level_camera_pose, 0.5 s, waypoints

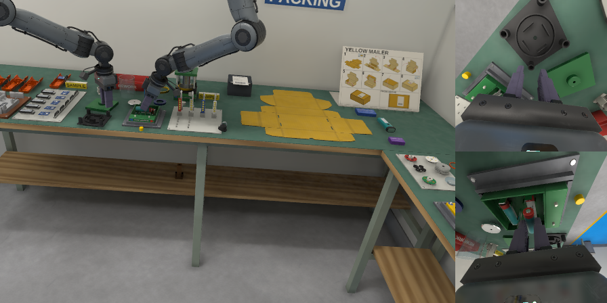R -288 636 1385, -44 89 10, 0 11 -99, 16. L -439 632 1376, 0 100 0, -63 0 78, 30. Base. Camera 1501, 4 51 86, 100 -9 0
R428659596456589510500511401016 L390658594500600500437500578030 B500500500

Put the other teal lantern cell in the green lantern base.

R428663596456589510500511401000
